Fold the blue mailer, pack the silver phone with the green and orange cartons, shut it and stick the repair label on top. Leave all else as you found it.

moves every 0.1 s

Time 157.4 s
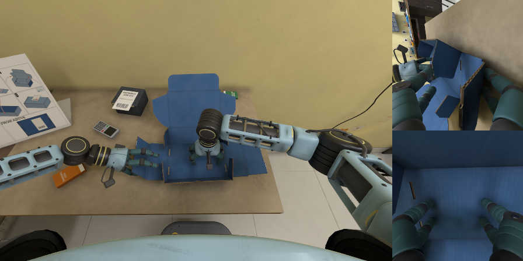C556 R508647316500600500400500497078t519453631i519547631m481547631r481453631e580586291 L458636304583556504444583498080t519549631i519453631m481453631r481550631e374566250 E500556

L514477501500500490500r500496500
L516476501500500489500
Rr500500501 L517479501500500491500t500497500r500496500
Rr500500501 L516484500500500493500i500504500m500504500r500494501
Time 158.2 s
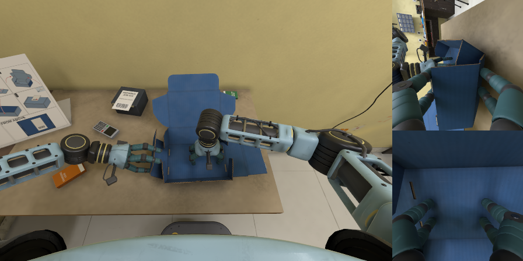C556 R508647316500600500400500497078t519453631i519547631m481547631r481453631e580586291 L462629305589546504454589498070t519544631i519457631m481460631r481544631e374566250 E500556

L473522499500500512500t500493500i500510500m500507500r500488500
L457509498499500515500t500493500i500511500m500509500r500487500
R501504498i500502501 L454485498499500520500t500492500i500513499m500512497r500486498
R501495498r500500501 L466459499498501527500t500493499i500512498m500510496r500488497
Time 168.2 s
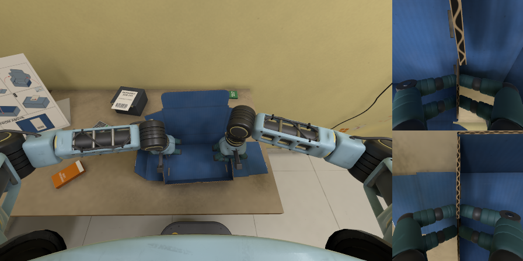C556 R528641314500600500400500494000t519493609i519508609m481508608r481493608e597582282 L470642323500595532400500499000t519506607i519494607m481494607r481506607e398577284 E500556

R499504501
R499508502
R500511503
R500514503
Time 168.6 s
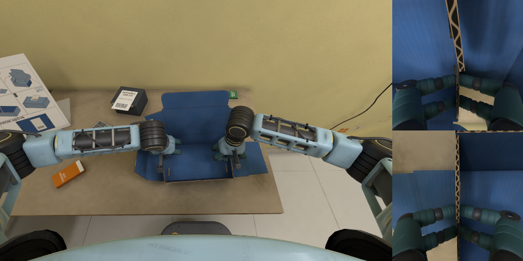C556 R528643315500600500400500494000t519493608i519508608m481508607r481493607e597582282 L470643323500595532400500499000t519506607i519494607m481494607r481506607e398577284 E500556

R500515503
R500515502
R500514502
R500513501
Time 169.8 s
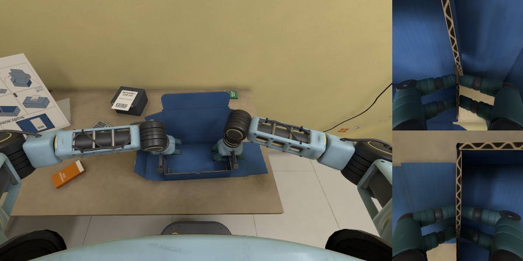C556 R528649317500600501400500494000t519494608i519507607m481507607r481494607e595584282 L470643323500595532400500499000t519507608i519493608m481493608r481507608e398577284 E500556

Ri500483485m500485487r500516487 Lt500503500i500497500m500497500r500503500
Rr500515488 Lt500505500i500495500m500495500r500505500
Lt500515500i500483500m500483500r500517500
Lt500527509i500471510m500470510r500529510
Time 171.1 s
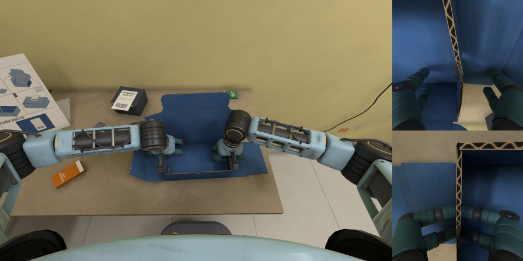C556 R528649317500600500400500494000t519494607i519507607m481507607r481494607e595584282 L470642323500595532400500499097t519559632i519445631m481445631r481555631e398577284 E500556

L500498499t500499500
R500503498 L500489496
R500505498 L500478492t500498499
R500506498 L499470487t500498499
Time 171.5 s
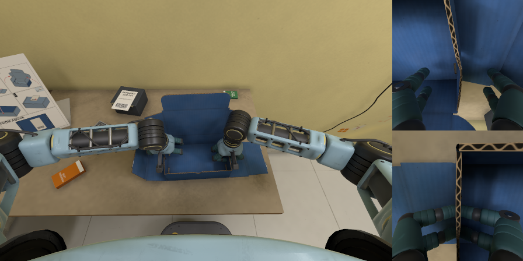C556 R528649317500600501400500494000t519494607i519507607m481507607r481494607e595584282 L470638322500595532400500499096t519557631i519445631m481445631r481555631e398576284 E500556

R500507498 L499468484498500499500t500498500
L497471481494499496500
L495474479488499494500
L494477476484499491500
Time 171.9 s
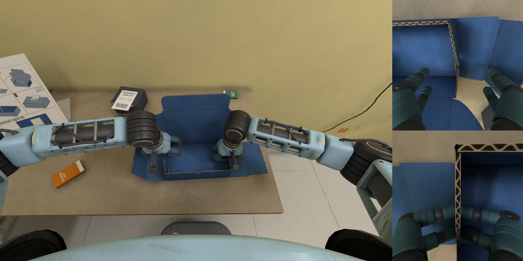C556 R528650317500600501400500494000t519494607i519506606m481507606r481494607e595585282 L469629316504597525400504498094t519555631i519445631m481445631r481555631e394573282 E500556

L493480475482499490500
Ri500485487 L492482474482499490500
L489483475483499490500
L482486478487500488500
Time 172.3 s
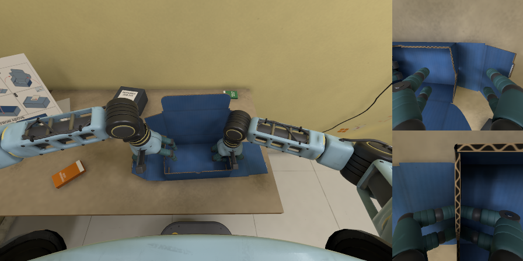C556 R528650317500600501400500494000t519494607i519506606m481507606r481494607e595585282 L466623307515599507401515495094t519555631i519445631m481445631r481555631e388569277 E500556

L475489482491500485500
L468493488496500482500
L465496493499500480500
L463500496500500480500
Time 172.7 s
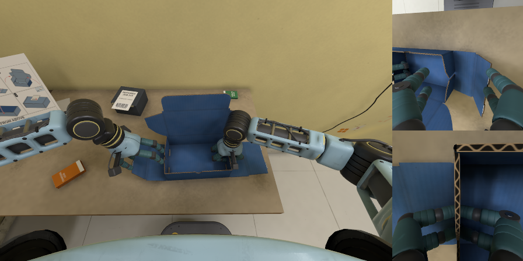C556 R528650317500600501400500494000t519494607i519506606m481507606r481494607e595585282 L457621303535594502406535495094t519555631i519445631m481445631r481555631e377563261 E500556

L464503497501500480500
L467507499501500480500
L471512499501500480500
L476517499501500481500
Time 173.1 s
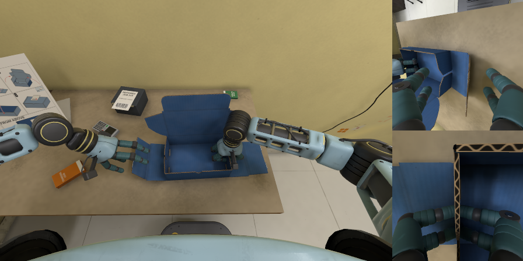C556 R528650317500600501400500494000t519494607i519506606m481507606r481494607e595585282 L446623302556583502417556495094t519555631i519445631m481445631r481555631e372554245 E500556

L480521499502499481500
L484524499502499481500
L487525500502499481500
L491526500501500481500
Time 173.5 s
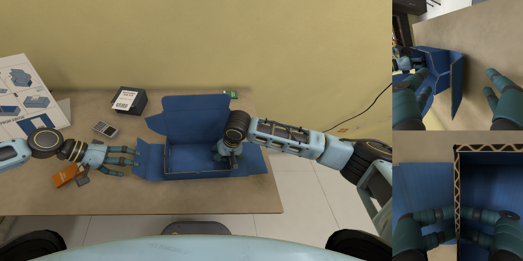C556 R528650317500600501400500494000t519494607i519506606m481507606r481494607e595585282 L441631302573569504432573496094t519555631i519445631m481445631r481555631e371553242 E500556

L496525500502500482500
L509518500501500487500
L522510501
L533503501
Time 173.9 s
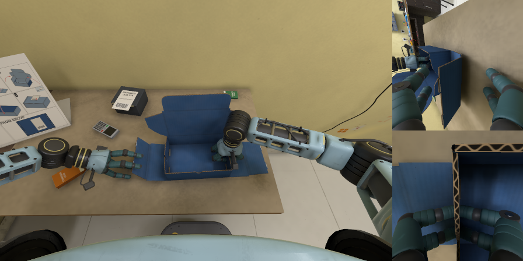C556 R528650317500600501400500494000t519494607i519506606m481507606r481494607e596585282 L445636302582557504443582496093t519554632i519445631m481445631r481555631e372559245 E500556

L538500501
L538497501
L533496502501500499500
L526493502501500497500
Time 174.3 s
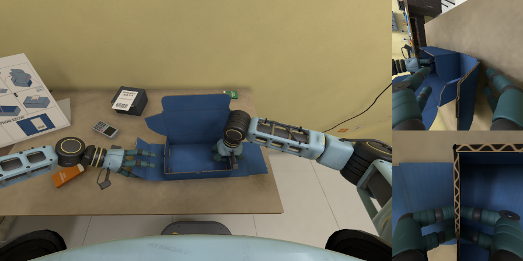C556 R528650317500600501400500494000t519494607i519506606m481507606r481494607e595585282 L456635303582557504443582497094t519555631i519445631m481445631r481555631e373562249 E500556

L519491501501500495500e502502507
L515485500501499492500
L514480500501499489500
L515479501501500486500
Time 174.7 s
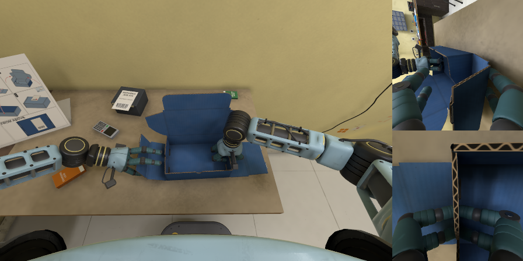C556 R528650317500600501400500494000t519494607i519506606m481507606r481494606e595585282 L461631303587549505451587497095t519556631i519445631m481445631r481556631e374563250 E500556

L517481501501500485500t500499500
L517485501501500484500r500499500
L516490500501500485500
L515494500501500486500
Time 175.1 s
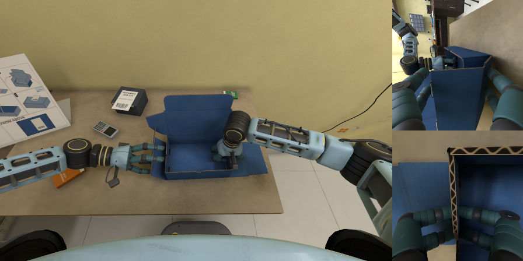C556 R528650317500600501400500494000t519494607i519506606m481507606r481494606e595585282 L466626304594534505466594498095t519556631i519445631m481445631r481556631e374565251 E500556

L514498500500500489500
L513500500500500492500t500498500r500498501
L511501500500500494500
hold
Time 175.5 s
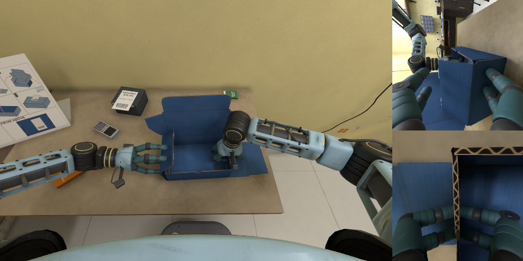C556 R528650317500600501400500494000t519494607i519506606m481507606r481494606e595585282 L470625304597525505475597498093t519555631i519445631m481445631r481555631e376569252 E500556

hold
hold
hold
L502502500t500495501i500505501m500505501r500495501e501505498
L502503499t500486501i500520501m500520501r500480501e501506497
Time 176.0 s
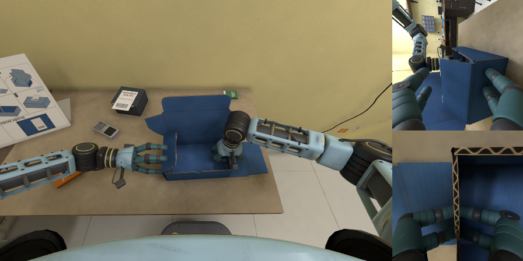C556 R528650317500600501400500494000t519494607i519506606m481507606r481494606e595585282 L470625304597524505476597498092t519554631i519445631m481446631r481554632e376570252 E500556

L501504499500500501500t500475500i500537498m500537498r500463498e501506497
L501503499t500469496i500546491m500546491r500454491e501505498
L501503500t500475494i500537488m500537488r500461488e501505498
L502503500500500502500t500512497i500482497m500482497r500517497
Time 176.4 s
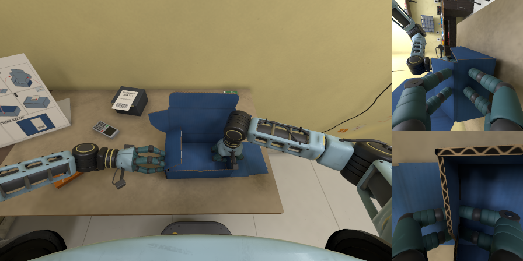C556 R528650317500600501400500494000t519494607i519506606m481507606r481494607e595585282 L470627304597525505475597498017t519522629i519488627m481489627r481513627e376572251 E500556

L505505500499501509500r500532500
L509507499499501518500t500517495i500472497m500472497r500530496
L512509500499501524500t500504499i500490500m500490500r500510500
L513508500499500527500t500492499i500509498m500509498r500490499
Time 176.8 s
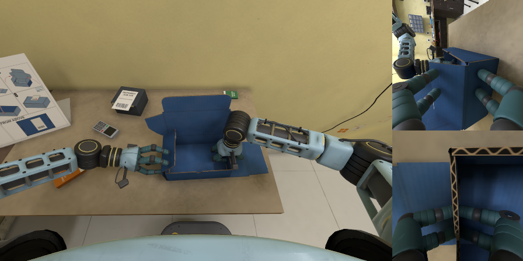C556 R528650317500600501400500494000t519494607i519506606m481507606r481494607e595585282 L472629303592540504461592497061t519540625i519462626m481462626r481539625e376570253 E500556

L513508501499500527500t500485497i500521495m500521495r500477496
L513508501499500527500t500490497i500514496m500514496r500486496
L512509501499500527500t500501499i500500499m500501499r500498499
L512510501499500526500t500507501i500491501m500491501r500504500
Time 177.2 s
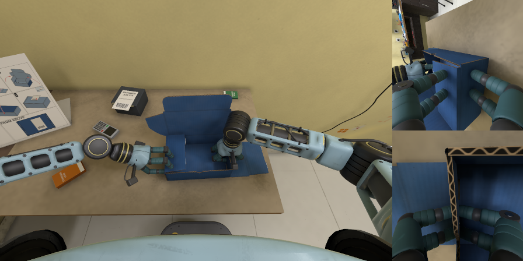C556 R528650317500600501400500494000t519494607i519506606m481507606r481494607e596585282 L475633304576565503435576496036t519529624i519476623m481476623r481529624e378568259 E500556

L511512501499499524500t500506499i500491500m500491500r500504499
L509514501499499522500m500495500
L506516501499500518500i500499499
L502516500499500514500r500499500
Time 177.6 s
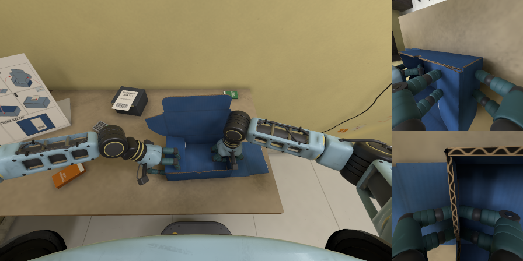C556 R528650317500600501400500494000t519494607i519506606m481507606r481494607e595585282 L477637304557582503418557495051t519535623i519468623m481468624r481534623e382569268 E500556

L500515500500500510500
L499512499500500507500
L499509499500500505500t500499499i500501499m500501498r500499499
L498508499r500499499
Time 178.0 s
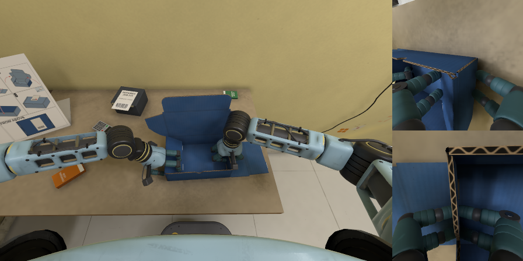C556 R528650317500600501400500494000t519494607i519506606m481507606r481494607e595585282 L477641304549587503413549495051t519535623i519468623m481468624r481532623e384571271 E500556

L498507499499500502500
L498506499i500502499m500502499r500499499
L498505499t500499499i500503499m500503499r500498499
L497505499t500498499i500504499m500504499r500497499
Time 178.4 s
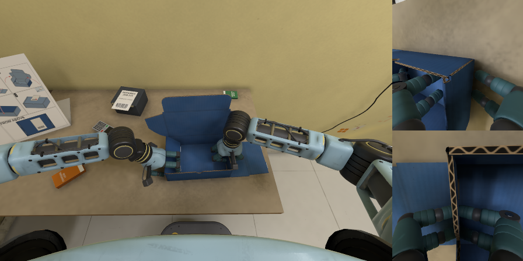C556 R528650317500600501400500494000t519494607i519506606m481507606r481494607e595585282 L476643304548588502412548495049t519534622i519469622m481469622r481531622e384572271 E500556

L497505500t500497498i500505498m500505498r500496498
L497505500t500497499i500505498m500505498r500495498
Ri500485488r500515487 L497505500t500497498i500505497m500505497r500495497
L498504499t500497498i500505497m500505497r500496497
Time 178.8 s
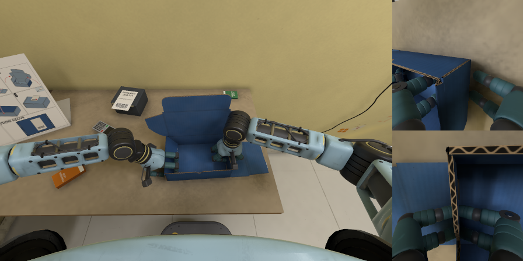C556 R528650317500600501400500494000t519494607i519506606m481507606r481494607e595585282 L475645304548588502412548495042t519530620i519472620m481472620r481526620e384572270 E500556

L499503499t500497498i500506497m500506497r500496497
L500503499500500501500t500496497i500507496m500507496r500496497
L499504499500500506500t500496497i500508495m500507495r500495496
L499505499500500512500t500496496i500508494m500508494r500495496e510500515
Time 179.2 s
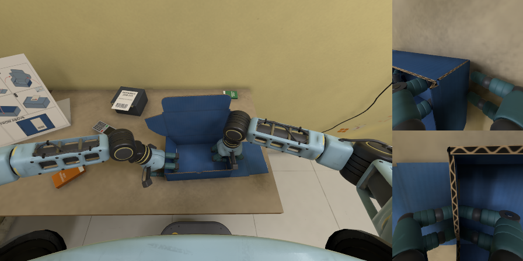C556 R528650317500600501400500494000t519494607i519506606m481507606r481494606e595585282 L475646304546589502411546495034t519526617i519475617m481475617r481522616e384572271 E500556

L498505499499500516500t500496496i500509493m500509493r500494495
L497505499499500518500t500492491i500512488m500512488r500492490
L496505499499500518500t500493492i500512489m500512489r500493491
L496505500499500516500t500486490i500519486m500518486r500485488
